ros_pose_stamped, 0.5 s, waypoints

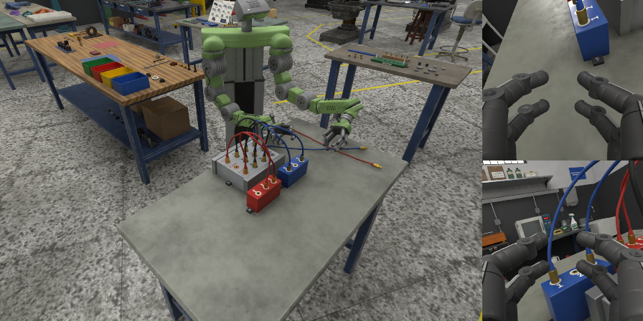R 680 97 157, 96 15 25, 21 -95 -23, 30, tips 18 -23 146, 18 23 146, -18 23 146, -18 -23 146. L 704 309 100, 63 -62 -47, -78 -51 -36, 30, tips 19 23 146, 18 -23 147, -18 -23 146, -18 23 146. Base. Camera 1741 -237 852, -79 9 -60, 12 99 -1
right_pose: {position: {x: 0.6795, y: 0.0965, z: 0.1569}, orientation: {x: -0.613, y: 0.027, z: -0.774, w: 0.156}}
right_gripper: {position: 0.0300}
right_thumb: {thumb_x: 0.0183, thumb_y: -0.0229, thumb_z: 0.1465}
right_index: {index_x: 0.0184, index_y: 0.0231, index_z: 0.1463}
right_middle: {middle_x: -0.0184, middle_y: 0.0234, middle_z: 0.1464}
right_ring: {ring_x: -0.0184, ring_y: -0.0234, ring_z: 0.1464}
left_pose: {position: {x: 0.7037, y: 0.3093, z: 0.1005}, orientation: {x: 0.708, y: -0.485, z: 0.505, w: 0.092}}
left_gripper: {position: 0.0301}
left_thumb: {thumb_x: 0.0186, thumb_y: 0.0229, thumb_z: 0.1464}
left_index: {index_x: 0.0184, index_y: -0.0231, index_z: 0.1465}
left_middle: {middle_x: -0.0184, middle_y: -0.0230, middle_z: 0.1464}
left_ring: {ring_x: -0.0184, ring_y: 0.0226, ring_z: 0.1464}
base: {forward: 0.0000, left: 0.0000, turn_left: 0.000}

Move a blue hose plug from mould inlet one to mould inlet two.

right_pose: {position: {x: 0.6283, y: 0.0560, z: 0.1393}, orientation: {x: -0.652, y: 0.172, z: -0.728, w: -0.128}}
right_thumb: {thumb_x: 0.0183, thumb_y: -0.0238, thumb_z: 0.1465}
right_index: {index_x: 0.0184, index_y: 0.0232, index_z: 0.1462}
right_middle: {middle_x: -0.0184, middle_y: 0.0231, middle_z: 0.1463}
right_ring: {ring_x: -0.0184, ring_y: -0.0232, ring_z: 0.1461}
left_pose: {position: {x: 0.7061, y: 0.2437, z: 0.1333}, orientation: {x: 0.671, y: -0.366, z: 0.606, w: 0.222}}
left_gripper: {position: 0.0304}
left_index: {index_x: 0.0184, index_y: -0.0238, index_z: 0.1466}
left_middle: {middle_x: -0.0184, middle_y: -0.0234, middle_z: 0.1466}
left_ring: {ring_x: -0.0184, ring_y: 0.0234, ring_z: 0.1470}
base: {forward: 0.0001, left: 0.0001, turn_left: 0.000}
